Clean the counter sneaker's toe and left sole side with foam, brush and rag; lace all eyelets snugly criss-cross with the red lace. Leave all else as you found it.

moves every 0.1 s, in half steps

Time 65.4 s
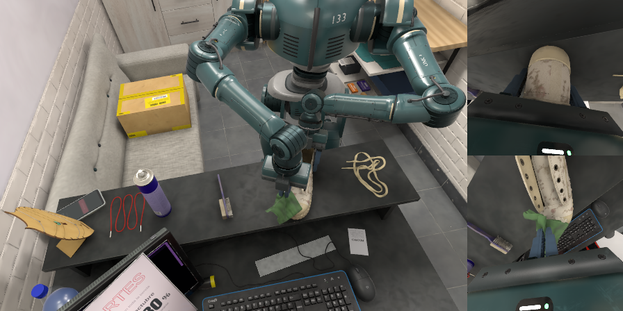C552 R518674351500600501595500467004e472606407 L535692385486589457595500470066e612631382

R542534488500496500500
R520534494500498500500
R506532498
R498520501
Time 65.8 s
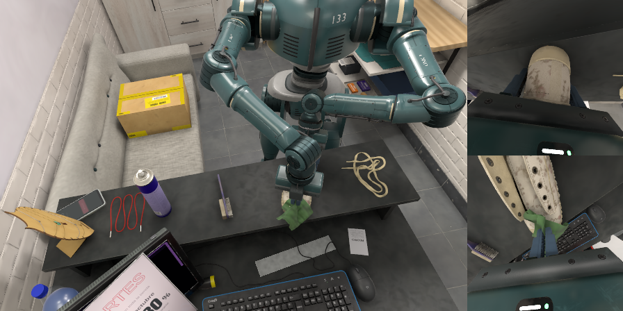C552 R526682349500600500595500470004e478611405 L535692385486589457595500470066e612631382

hold
hold
hold
hold
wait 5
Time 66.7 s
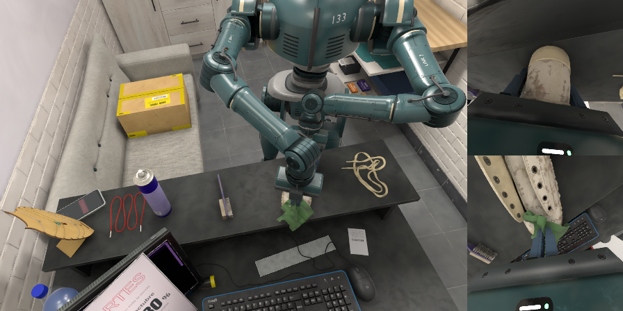C552 R526683349500600500595500470004e478611405 L535692385486589457595500470066e612631382

hold
hold
R502502499
R520506494
R535506490
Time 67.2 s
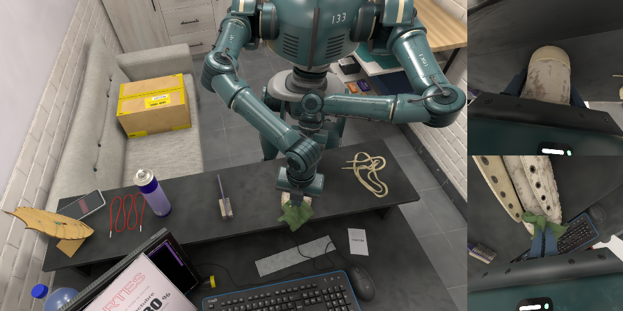C552 R527683348500600500595500470004e480611404 L535692385486589457596500470066e612631382

R512502499
R472500509
R448502516
R451506514
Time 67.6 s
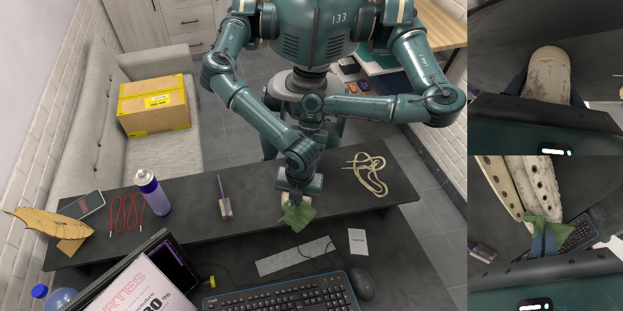C552 R524683349501600500595499470004e476611405 L535692385486589457595500470066e612631382

R485506493
R522504472
R546506471
R547506480
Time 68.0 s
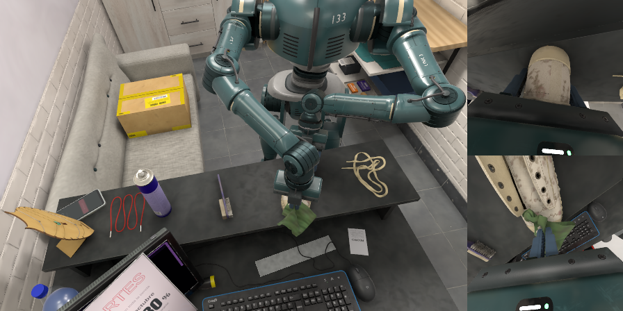C552 R525683346500600500595500470004e481613404 L535692385486589457595500470066e612631382

R512502496
R472498509
R450502515
R455506516
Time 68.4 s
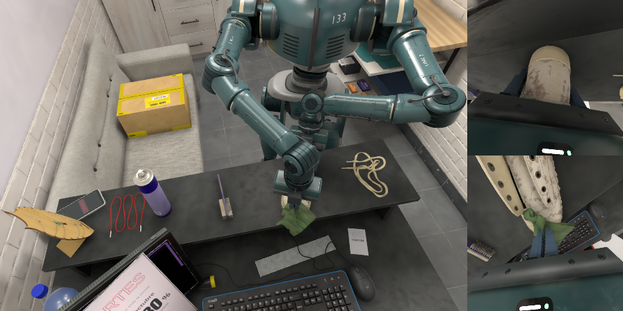C552 R524683346500600500595500470004e478612405 L535692385486589457595500470066e612631382

R495500513
R534496510
R556502500
R549506490
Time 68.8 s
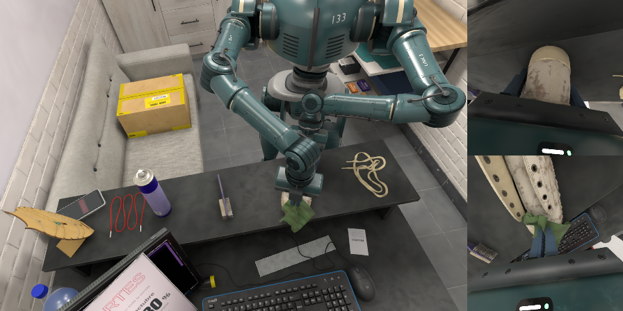C552 R527683348500600500595500470004e480612404 L535692385486589457595500470066e612631382

R510502498
R472500509
R450502515
R452506511
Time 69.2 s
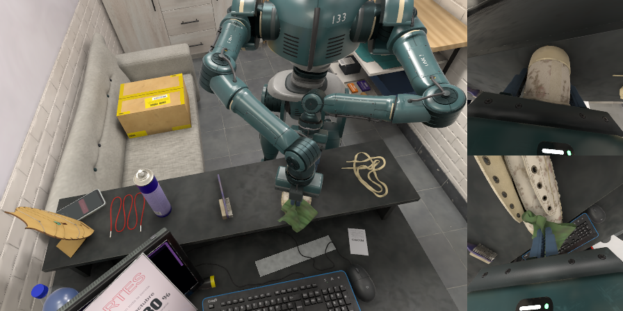C552 R526683349500600500595499470004e476612405 L535692385486589457595500470066e612631382

R485506493
R521504474
R546506471
R547508480
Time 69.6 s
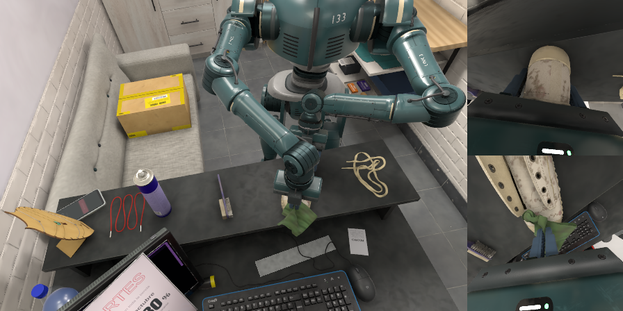C552 R524683346500600500595500470004e481613404 L535692385486589457595500470066e612631382

R512502496
R472500509
R451504514
R454506515
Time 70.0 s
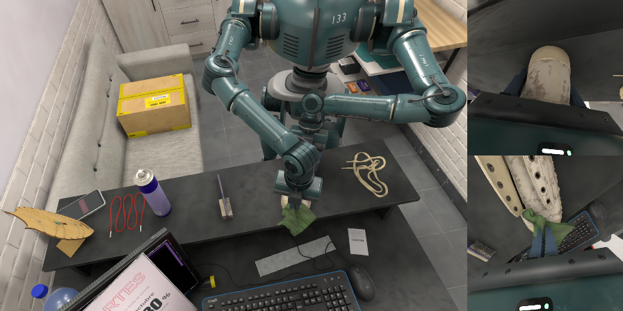C552 R525683346501600500595499470004e478613405 L535692385486589457595500470066e612631382

R492500513
R530496511
R533496506
R514498503
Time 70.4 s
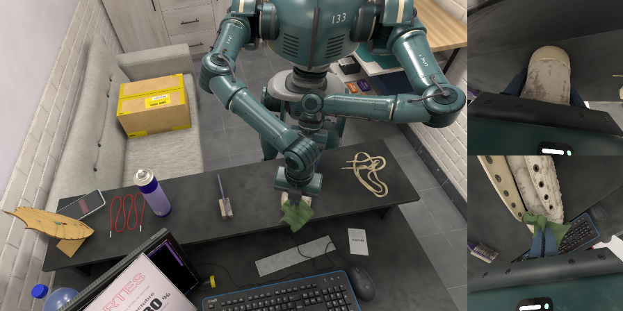C552 R525683349500600500595500470004e478612405 L535692385486589457595500470066e612631382

hold
hold
hold
hold
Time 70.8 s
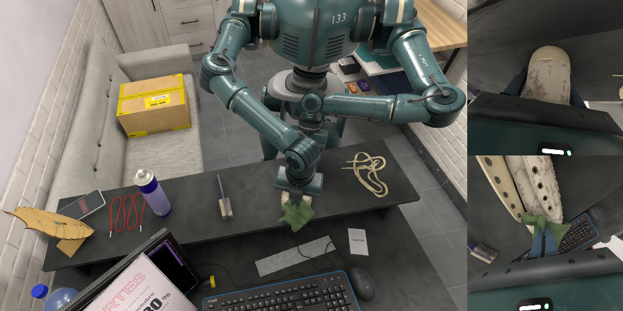C552 R526683349500600500595500470004e478612405 L535692385487589457595500470066e612631382

hold
R503478498
R509454496
R514434495
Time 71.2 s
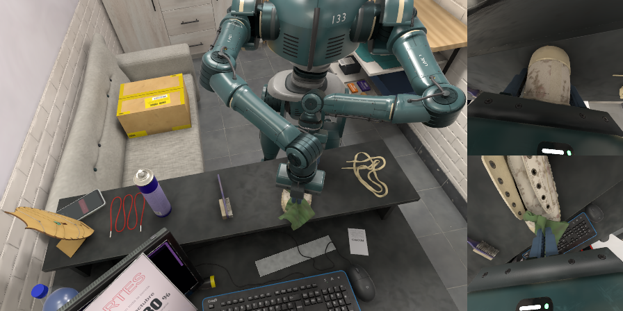C552 R526678348500600500595500470004e478610405 L535692385487589457595500470066e612631382

R515426497500504500500 L500498500499500498500
R511440502498518504500 L495484503493504490500
R504464509496536508500 L493470507488510479500
R496482515495550511500 L491470508483514473500
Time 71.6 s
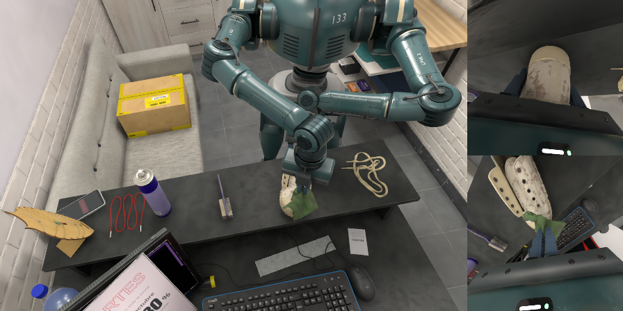C552 R529666348498600499592501461004e480603406 L535690385490589455595494468066e607628381

R493492517494560512500 L491478508482514471500
R492498520494562512500 L492486506482514471500e439486503
R492496520492562510500 L493490505483514473500e441486507
R492496520494564512500e509476506 L493492505483516473500e438472509
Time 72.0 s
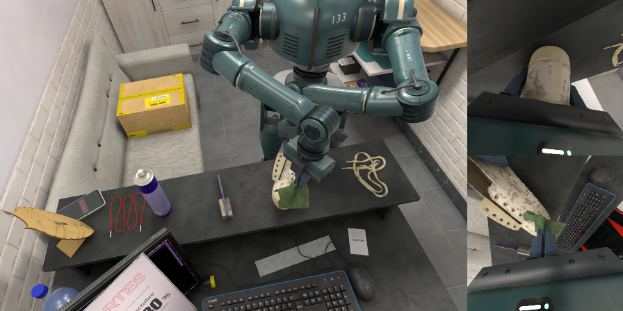C552 R527664353488599497562505422004e480598407 L533686387506582444586467460066e594624382

R492496520494564512500e515476504 L492490506482516471500e433458512
R493496522494564512500 L492490506481514472500e428452518
R493496522494564512500 L493490507482514474500e433456522
R493496522494564512500 L492490506483514473500e439470525
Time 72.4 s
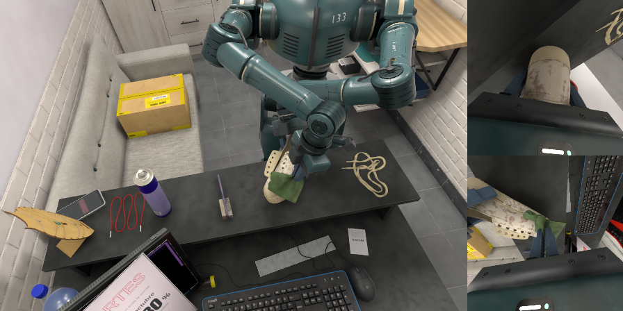C552 R525663357478598500519504402004e483594407 L531685388515572432572445457066e579615386

R493496522494564512500 L492490506482514471500
R494494523494564512500e513484501 L490488507483512473500
R494494523492564513500e513480501 L490488507483514473500
R494496523492564513500e511486502 L492492506485514474500
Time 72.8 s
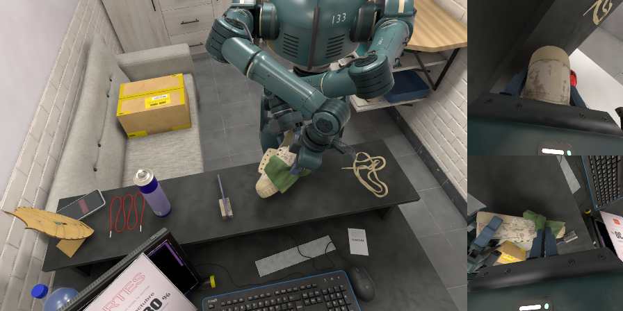C552 R524662362472596506477500403004e486591408 L530683389522561424556428459066e567612391

R494500523494560512500 L493494505485510479500
R491510518496550508500 L495494503492506488500
R487522516496534505500 L498496501498502497500
R485532510498518504500 L500498500
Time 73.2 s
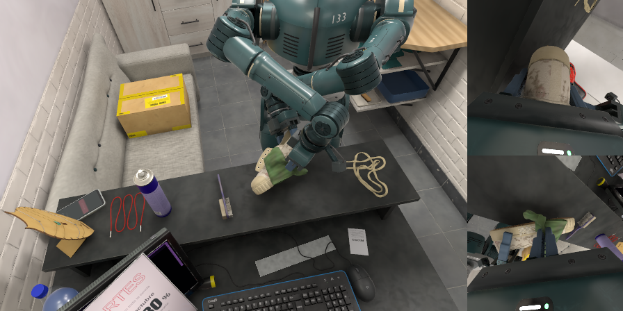C552 R522664367469594514440492421004e487591408 L529682390524552418542418461066e563612394

R487536506
R492534503 L500500500498500501500
R497528499499500498500
R500516500
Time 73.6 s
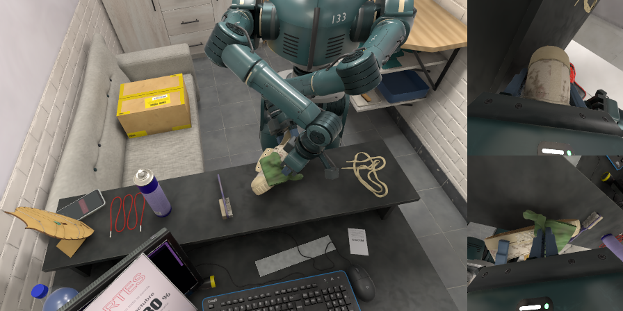C552 R520671367468594515438491422004e485595407 L529682390524552418542418461066e563612394

hold
R500500500
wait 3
R498502501
R497506502
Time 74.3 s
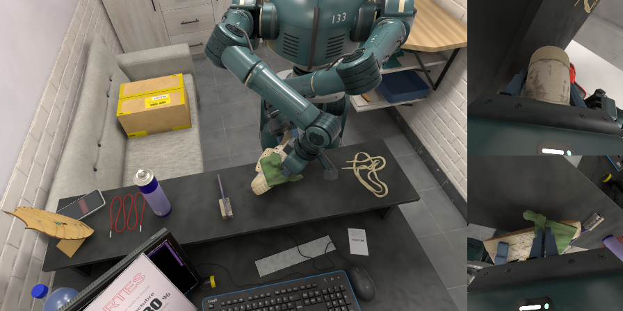C552 R520672367469594515438491422004e485595407 L529682390524552418543418461066e563612394

R495508503
R497506502
R501504504
R503502508
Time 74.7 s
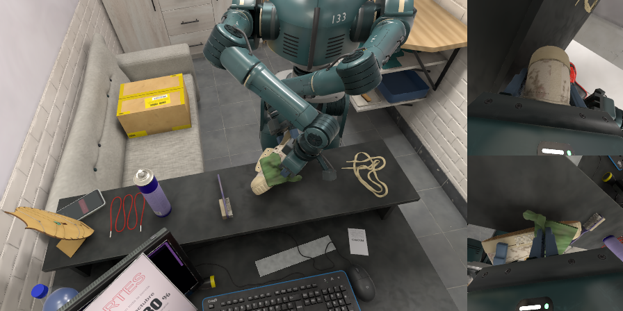C552 R520673368469594514438491422004e485595407 L529682390524552418542418460066e563612394

R510502518
R522502536
R531502549
R536504553
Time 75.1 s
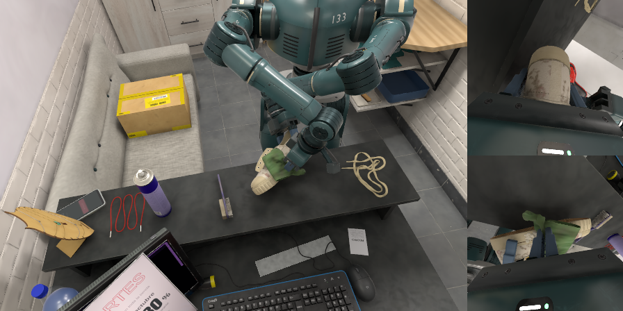C552 R524673374468594514438491422004e485593407 L529682390524552418542418460066e563612394

R534508542
R524508525
R506508498
R484506470
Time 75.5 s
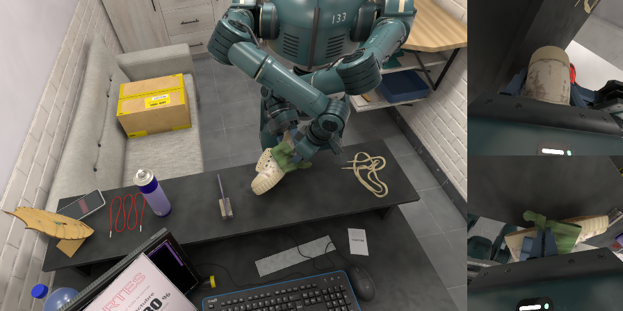C552 R529675379468594514438491422004e487593407 L529682390524552418543418461066e563612394

R466502451
R456498443
R460496452
R468496471
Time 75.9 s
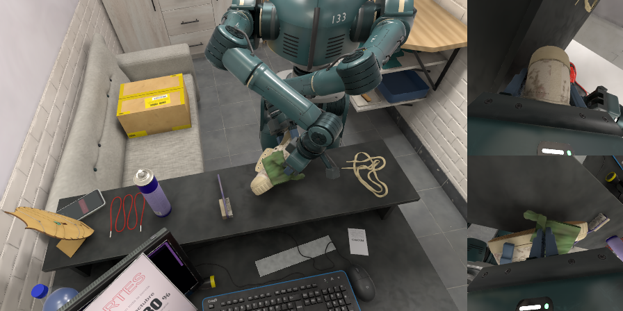C552 R522674370469594515438492422004e485596407 L529682390524552418542418460066e563612394

R488496501
R517500535
R536502555
R540504558
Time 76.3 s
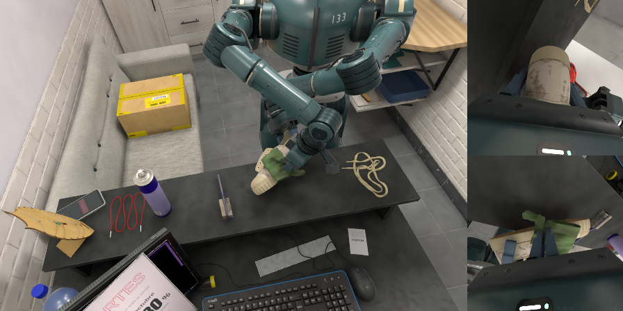C552 R523673374468594514438491422004e484594407 L529682390524552418542418460066e563612394

R535506544
R525508526
R507508500
R486506469
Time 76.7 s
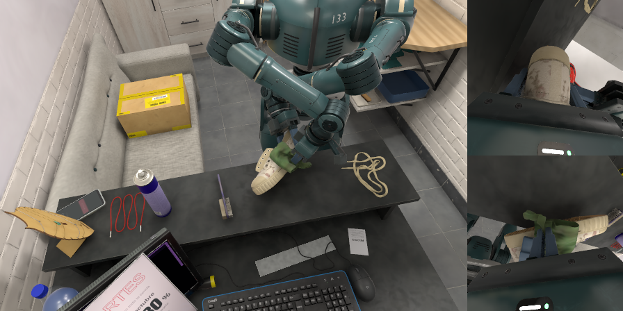C552 R528674379468594514438491422004e487594407 L529682390524552418543418461066e563612394

R467502450
R457498442
R460496452
R468496471
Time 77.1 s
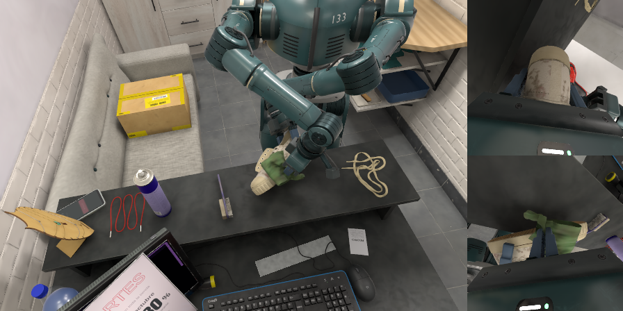C552 R521674369469594515438492422004e485596406 L529682390524552418542418460066e563612394

R491496501
R518498536
R537502557
R541506559
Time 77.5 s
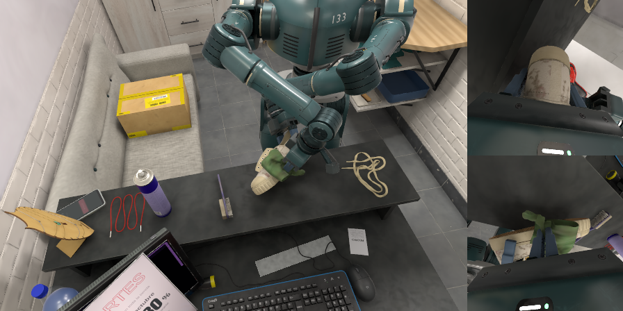C552 R523674374468594514438491422004e484594407 L529682390524552418542418460066e563612394

R534506542
R524508525
R507508500
R486506469
